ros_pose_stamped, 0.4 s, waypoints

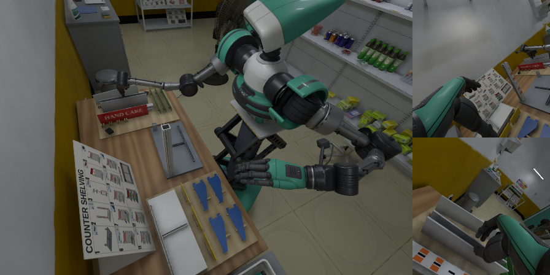R 578 -516 858, -1 -17 -99, 2 -99 17, 15, tips 15 32 125, 24 61 126, 7 61 125, -10 40 66, -21 39 60. L 303 346 1097, 35 -40 -85, -75 43 -51, 96, tips 15 12 123, 21 -106 124, 4 -106 125, -13 -107 122, -28 -104 102. Base. Camera 596 524 1582, -35 -56 -75, -90 43 9
right_pose: {position: {x: 0.5780, y: -0.5156, z: 0.8582}, orientation: {x: 0.996, y: 0.009, z: -0.007, w: 0.084}}
right_gripper: {position: 0.0145}
right_thumb: {thumb_x: 0.0150, thumb_y: 0.0320, thumb_z: 0.1248}
right_index: {index_x: 0.0236, index_y: 0.0615, index_z: 0.1256}
right_middle: {middle_x: 0.0065, middle_y: 0.0615, middle_z: 0.1253}
right_ring: {ring_x: -0.0101, ring_y: 0.0402, ring_z: 0.0656}
right_little: {little_x: -0.0210, little_y: 0.0394, little_z: 0.0595}
left_pose: {position: {x: 0.3032, y: 0.3461, z: 1.0974}, orientation: {x: -0.461, y: 0.843, z: -0.271, w: 0.059}}
left_gripper: {position: 0.0960}
left_thumb: {thumb_x: 0.0151, thumb_y: 0.0120, thumb_z: 0.1231}
left_index: {index_x: 0.0211, index_y: -0.1057, index_z: 0.1242}
left_middle: {middle_x: 0.0040, middle_y: -0.1062, middle_z: 0.1253}
left_ring: {ring_x: -0.0125, ring_y: -0.1069, ring_z: 0.1216}
left_little: {little_x: -0.0281, little_y: -0.1044, little_z: 0.1022}
base: {forward: 0.0000, left: 0.0000, turn_left: 0.000}

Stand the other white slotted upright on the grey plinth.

right_pose: {position: {x: 0.5784, y: -0.5042, z: 0.8223}, orientation: {x: 0.994, y: 0.000, z: 0.002, w: 0.112}}
right_thumb: {thumb_x: 0.0148, thumb_y: 0.0320, thumb_z: 0.1248}
right_index: {index_x: 0.0235, index_y: 0.0612, index_z: 0.1257}
right_middle: {middle_x: 0.0065, middle_y: 0.0617, middle_z: 0.1259}
right_ring: {ring_x: -0.0102, ring_y: 0.0403, ring_z: 0.0654}
right_little: {little_x: -0.0206, little_y: 0.0394, little_z: 0.0597}
left_pose: {position: {x: 0.3031, y: 0.3460, z: 1.0973}, orientation: {x: -0.461, y: 0.843, z: -0.271, w: 0.059}}
